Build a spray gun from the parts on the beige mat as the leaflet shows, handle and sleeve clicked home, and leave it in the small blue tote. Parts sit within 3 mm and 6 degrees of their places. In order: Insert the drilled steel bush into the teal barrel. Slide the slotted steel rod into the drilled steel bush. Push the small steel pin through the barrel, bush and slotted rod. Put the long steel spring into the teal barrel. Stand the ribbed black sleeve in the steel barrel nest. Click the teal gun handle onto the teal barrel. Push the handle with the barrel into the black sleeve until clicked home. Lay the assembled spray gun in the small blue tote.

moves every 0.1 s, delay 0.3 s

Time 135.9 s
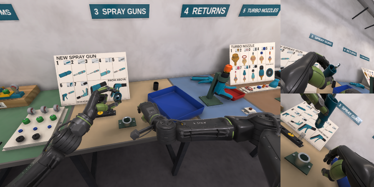C536 R504612359481583552472444578018t515530624i523563625m507563625r490540566l478539560e597576309 L479578349581519556529570435024t515474624i523436625m506434626r490457556l478458551e403614254 E489535

L500500499513500506500
L500500498513500506500
L500500498512500505500
L500500499512500505500
L500499499511500504500
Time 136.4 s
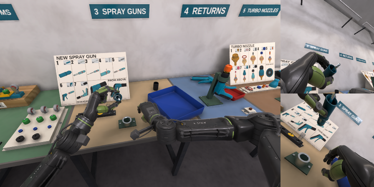C536 R504612359481583552472444578018t515530624i523563625m507563625r490540566l478539560e597576309 L479578349579514560520586454024t515474624i523436625m506434625r490457556l478458551e410621251 E489535

L500499499508500503500
L500498499505500502500
L500498499503500501500
hold
hold
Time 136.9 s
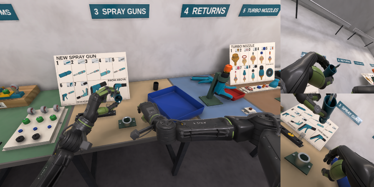C536 R504612359481583552472444578018t515530624i523563625m507563625r490540566l478539560e596576309 L479578349578509561514594469024t515474624i523435625m506434625r490457556l478458551e416624251 E489535

L500500500496500499500t500476493m500511496
L501501500492500496500
L501501501485500493500
L503502503478500491500
L503503503475500489500
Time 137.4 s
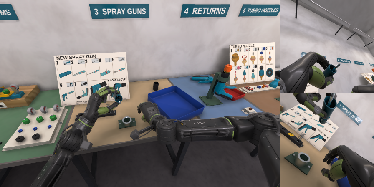C536 R504612359481583552472444578018t515530624i523563625m507563625r490540566l478539560e596576309 L479578349579510561516592465024t514474624i523436625m506434626r490457556l478458551e415624251 E489535

L503505503474500488500e475476512
L503505503473500488500e475473515
L502505504473500488500
L503506504473500489500
L504506504474501490500
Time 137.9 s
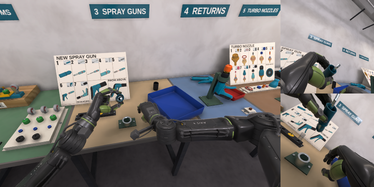C536 R504612359481583552472444578018t515530624i523563625m507563625r490540566l478539560e597576310 L481581351582520554532562428024t514474624i523436625m507434626r490457556l478458551e403613256 E489535

L504507504476501490500
L503509504478500491500t503476492m499512495
L503512504481500492500
L504514504485500493500e501493508
L504518505491500496500
